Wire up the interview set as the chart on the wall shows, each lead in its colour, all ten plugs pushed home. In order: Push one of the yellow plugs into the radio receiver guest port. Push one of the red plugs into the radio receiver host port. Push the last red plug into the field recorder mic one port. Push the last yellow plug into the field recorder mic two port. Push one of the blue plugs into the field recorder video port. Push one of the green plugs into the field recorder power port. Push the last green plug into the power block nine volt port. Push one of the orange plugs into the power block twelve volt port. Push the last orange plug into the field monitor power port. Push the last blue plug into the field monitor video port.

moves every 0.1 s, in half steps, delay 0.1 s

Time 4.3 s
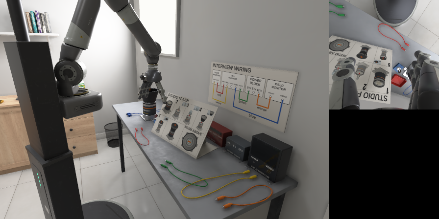C520 R486579523500600500423500564152t500408676i530590678m500590678r470590678e431442477

hold
Ri500503499r500503499
Ri500513494r500513494
Ri500520490r500520490
Ri500528483r500528483
Ri500522485r500522485
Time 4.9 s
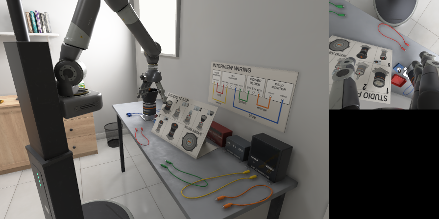C520 R486579523500600500423500564152t500408676i530611668m500590678r470611668e431442477

Ri500512491r500512491
Ri500506495r500506495
Ri500503497r500503497
Rt500501500m500499500
R500494500t500509500m500491500
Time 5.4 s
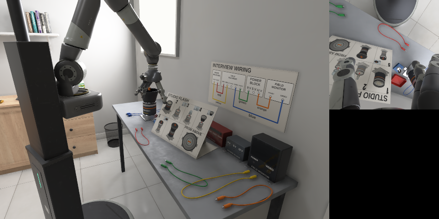C520 R486579523500600500423500564152t500407676i530623659m500590678r470623659e431442477

R500484500t500512500m500488500
R500478500t500511499m500489499
R500478500t500509499m500490499
R500484500t500507500m500489500
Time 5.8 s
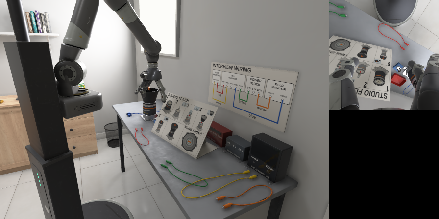C520 R487575523500600500423500564134t500420676i530621660m500577678r470621660e428441476

Rt500507500m500488500
Rt500507500m500488500
Rt500507500m500488500
Rt500508500m500488500
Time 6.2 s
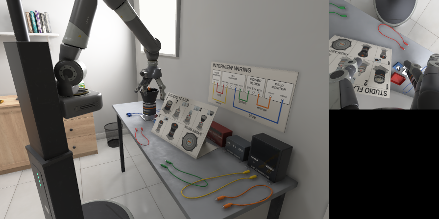C520 R486574523500600500423500564111t500428676i530621660m500562678r470621660e428440476

Rt500508499m500488500 B500500499
Rt500509500m500488498 B499500493
Rt500509500m500488492 B497500484
Rt500510500m500488487 B495500475
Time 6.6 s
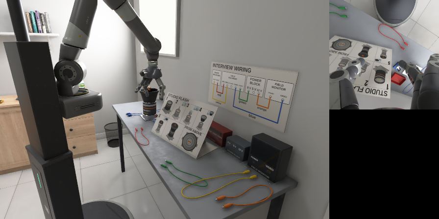C520 R487574521500600500424500565088t500437676i530621660m500548677r470621660e428440475

R500498497t500510500m500488485 B493500466
Rt500510500m500489490 B492500458
R500500497t500509498m500491495 B490500450
Rt500511490m500498498 B489501443
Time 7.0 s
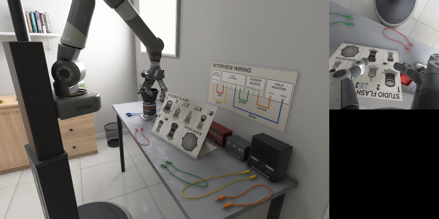C520 R492574507500600500432500573061t500447676i530621660m500532661r470621660e428440467

Rt500512486m500497499 B488501437
R501500499t500512484 B487501433
Rt500511489 B486501429
Rt500508494 B485501425
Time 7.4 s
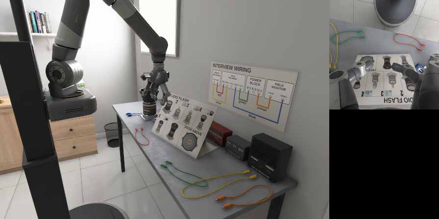C520 R497574481500600500448500585042t500463661i530621660m500528660r470621660e425440454

Rt500501503i500503497m500495498r500503497 B484501421
Rt500493505m500499500 B484501420
Rt500499501 B484501421
Ri500504496m500502501r500504496 B485501422
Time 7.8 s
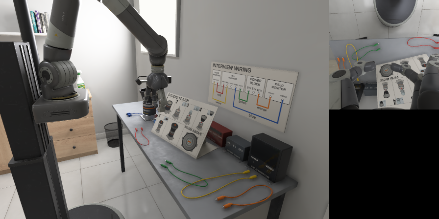C520 R495574448500600500470500596038t500464661i530620661m500526659r470620661e419440439

B485501424
Rt500502498 B486501426
Rt500503499m500499500 B487501431
Rt500504499m500501500 B487501436
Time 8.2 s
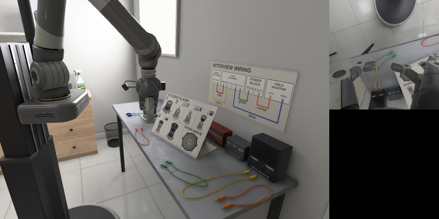C520 R486574418500600500493500600037t500467658i530620661m500527660r470620661e411440427

Rt500503500 B488501441
Rm500501500 B490501448
B491501456
R501500501 B493501464
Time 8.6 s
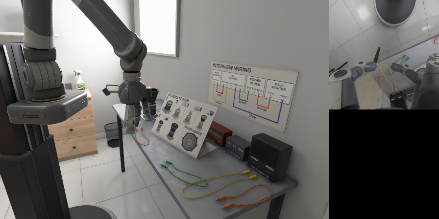C520 R475574398500600500511500599035t500470658i530620661m500528660r470620661e402440420

B495500473
R501500501 B496500482
B498500490
R500500503 B503500497
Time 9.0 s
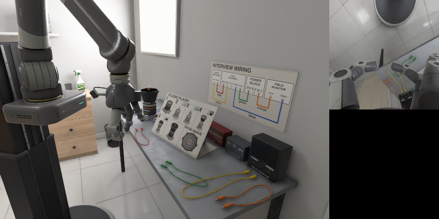C520 R469574390500600500518500598035t500470658i530620661m500528660r470620661e399440418

B513500501
B526500503
B538500504
B548501505
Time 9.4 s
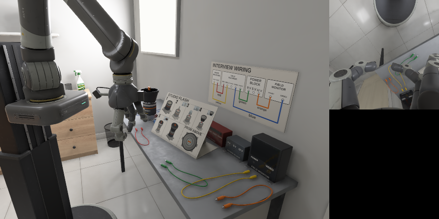C520 R477574389500600500518500598035t500470658i530620661m500528660r470620661e410440417

B555501506
B559500505
B560500505
B557501507
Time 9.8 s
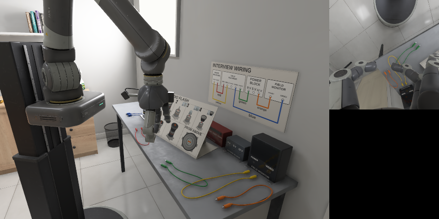C520 R502574387500600500516500599035t500470658i530620661m500528660r470620661e436440413

B551501506
B543500503
B531500502
B518500502
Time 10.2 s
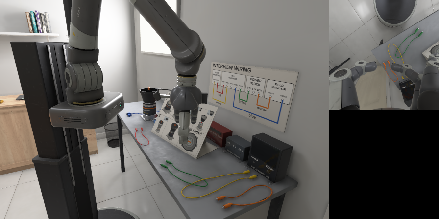C520 R525574386500600500515500599035t500470658i530620661m500528660r470620661e455440411

hold
hold
hold
hold
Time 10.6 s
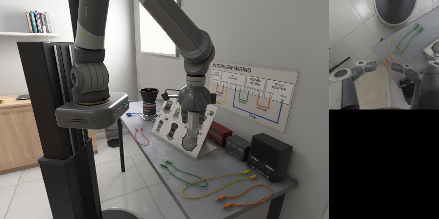C520 R527574385500600500515500599035t500470658i530620661m500528660r470620661e456440411

R511508512499504504500 B500500500
R517516526498508511500
R528526541498514517500
R537532555497520521500
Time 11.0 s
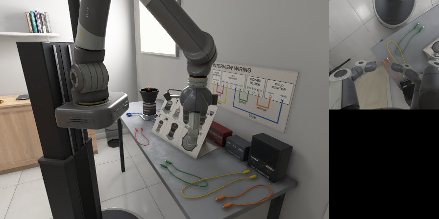C520 R529576389494600499519502598035t500470658i530620661m500528660r470620661e464443409

R545540567497524527500
R551546575499528531500
R554552581500530533500
R552552582503532532500
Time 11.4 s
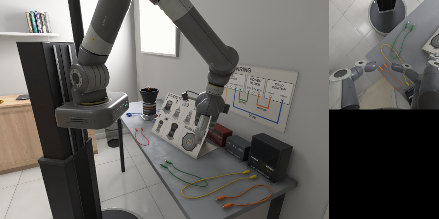C520 R539586405473596501537509592035t500470658i530620661m500528660r470620661e487457408

R551550581504534531500
R551550581506536529500
R552550582509534529500
R551550584510532528500
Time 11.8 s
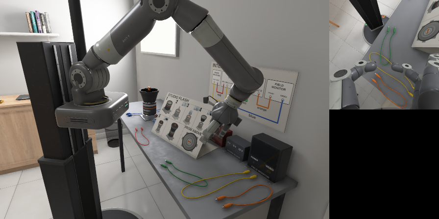C520 R551597423452586515557519580035t500470658i530620661m500528660r470620661e509479411

R548548584511530526500
R547546585513528525500
R547546585514526523500
R543544584515524522500
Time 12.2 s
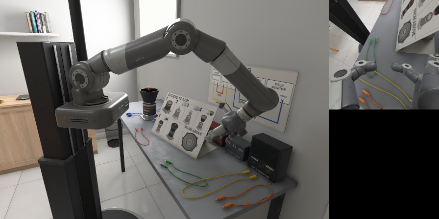C520 R561607443440573533569527567035t500470658i530620661m500528660r470620661e522505415

R534538576512520519500
R522532565511514515500
R508524551509510508500
R497518533507506504500
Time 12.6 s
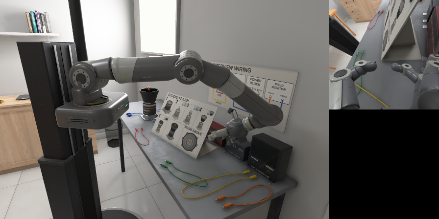C520 R567615460435560546573532561035t500470658i530620661m500528660r470620661e526525421

R497508516504504501500
hold
hold
hold
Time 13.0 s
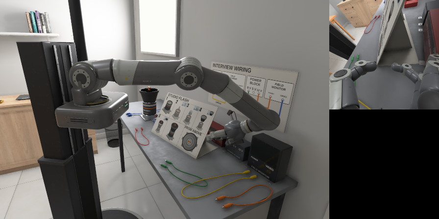C520 R567617463435558549574532560035t500470658i530620661m500528660r470620661e527527421

hold
hold
R488506508t500505500m500495500
R477512517
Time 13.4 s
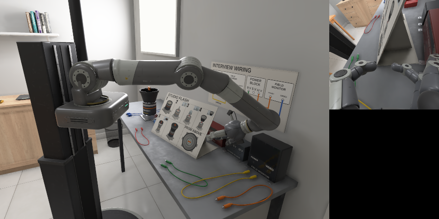C520 R566617463435558549574532559033t500470658i530620661m500527660r470620661e526526421

R470514521
R469514523t500503499m500497500
R469514523t500499499m500498499
R470514521t500505497i500502498m500489495r500502498
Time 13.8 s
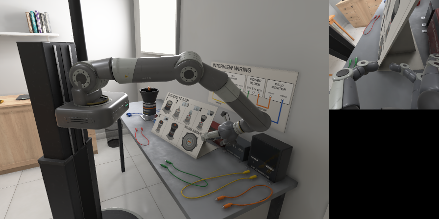C520 R559620468435558549574532560024t500475658i530620661m500522660r470620661e526521421

R471514520t500500499i500505496m500497499r500505496
R478510515t500506497i500502498m500490496r500502498
R489504509t500500501i500505496m500505503r500505496
Rt500500502i500505496r500505496
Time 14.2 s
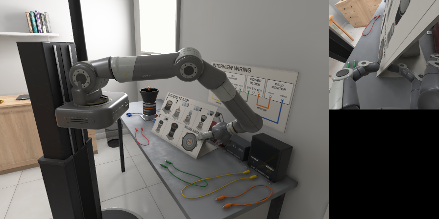C520 R554623472435558549574531560013t500478656i530620662m500515657r470620662e526518421

Ri500505496r500505496
Ri500503497r500503497
Rt500505500m500496500
Rt500506500
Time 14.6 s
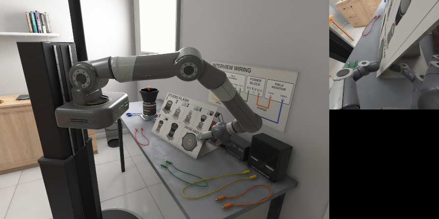C520 R554623472436558549574531559020t500477658i530622659m500520660r470622659e526518421

Rm500495500
Rt500504500m500496500
Rt500503500m500496500
Rt500503500m500495500
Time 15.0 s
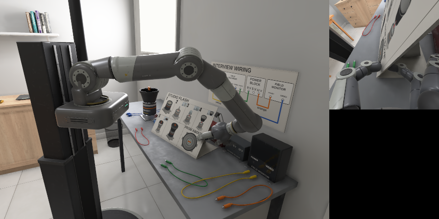C520 R554623472436558549574531559008t500483658i530621660m500515660r470621660e526518421

Rt500504500
Rt500499500m500495501
Rm500495500
R499502501t500500499m500500499
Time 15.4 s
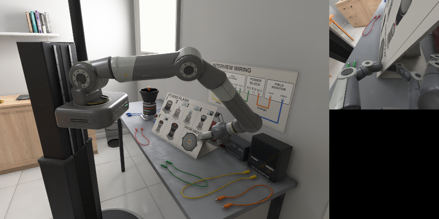C520 R554623472436558549574531559002t500483658i530621660m500509660r470621660e526518421

Rt500504498i500502498m500497497r500502498
Rt500507497i500499501m500494496r500499501
Rt500509496i500495504m500490495r500495504
Ri500493506r500493506
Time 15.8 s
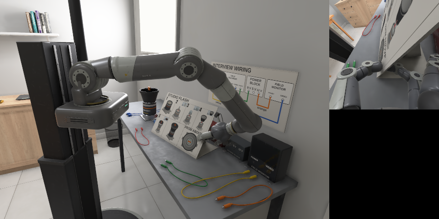C520 R554623472435558549574532559000t500485658i530619662m500508659r470619662e526518421

R500500500i500492506r500492506
R494500497i500493505r500493505
R488500495500502500500i500495503r500495503
R480500490500504500500
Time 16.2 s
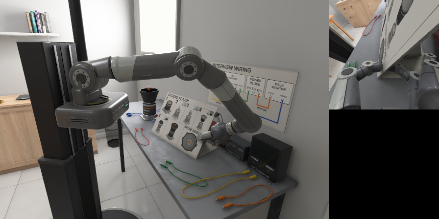C520 R553623471436558550574532559000t500486658i530607671m500508659r470607671e525517420

R474500487500506500500
R472500486500508500500
R471500485500508500500
R471500485501508499500
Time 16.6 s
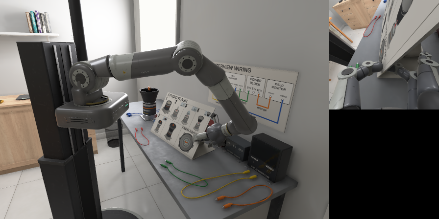C520 R547623469438558553577532555000t500486658i530602674m500508659r470603674e524511416

R471500485501506499500
R470500486500506500500
R470500486500508500500
R470500486500508500500
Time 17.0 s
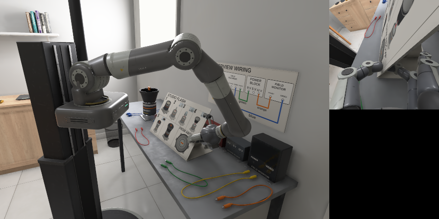C520 R540623466441558556580532550000t500486658i530602674m500508659r470602674e521505410

R471500485500506500500
R472500486500506497500
R474500487501506499500
R477500490500504500500
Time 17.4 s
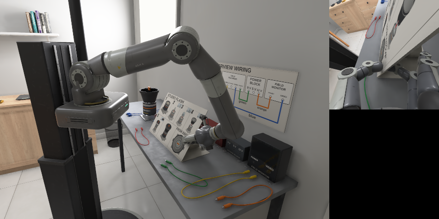C520 R534623462445558559583532546000t500486658i530602674m500508659r470602674e519501406

R483500492500504500500
hold
hold
hold
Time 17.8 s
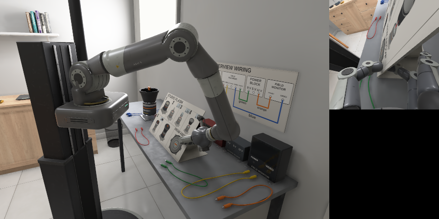C520 R532623461446558560584532545000t500486658i530602674m500508659r470602674e518500405

R497500497
R493500496500502500500
R488500495500504500500
R487500494500504497500
R487500494
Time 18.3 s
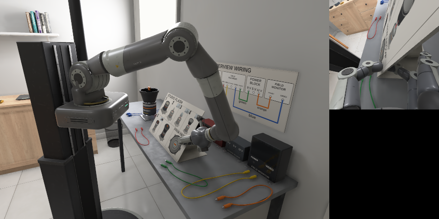C520 R530623461447558561584532543000t500486658i530602674m500508659r470602674e517498403

R490500493500502500500
R494500497
hold
hold
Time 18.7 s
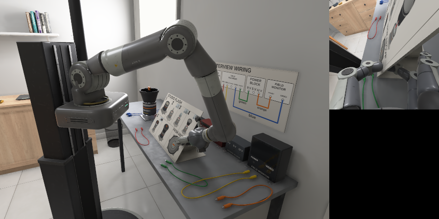C520 R528623460448558562585532542000t500486658i530602674m500508659r470602674e516498402

Rt500504498i500503498m500495498r500503498
Rt500501500i500501500m500499500r500501500
Rt500498500m500501500
Rt500497500m500503500
Rt500496500m500504500
Rt500492500i500506496m500510500r500506496
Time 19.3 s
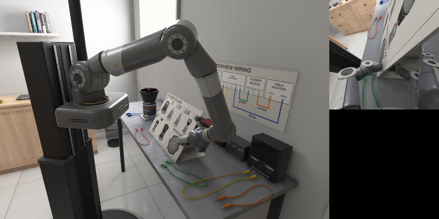C520 R529623460448559562585532542003t500484658i530603674m500510659r470603674e516498402

Rt500492500i500513491m500511501r500513491
Rt500494500i500516489r500516489
Ri500514489r500514489
Rt500499500i500509493m500502500r500509493
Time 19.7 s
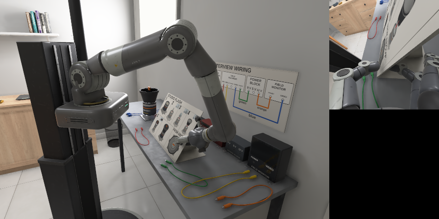C520 R528623460448559562585532542021t500476658i530617664m500521660r470617664e516498402

hold
Ri500505496r500505496
Ri500504497r500504497
hold
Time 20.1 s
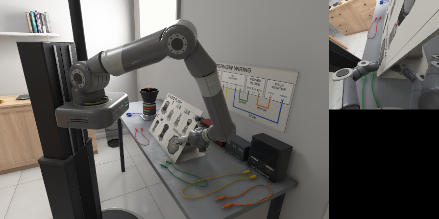C520 R529623460448559562585532542023t500475658i530623659m500522660r470623659e516497402

R501498499
R501498496
R505496491
R511492485
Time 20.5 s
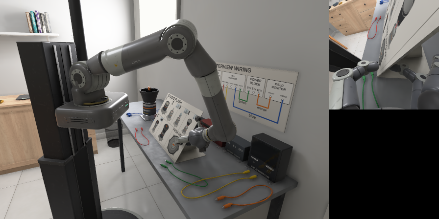C520 R529623459448559562585532542023t500475658i530624657m500522660r470624657e516497402

R516488479
R519488476
R521486473
R521484471
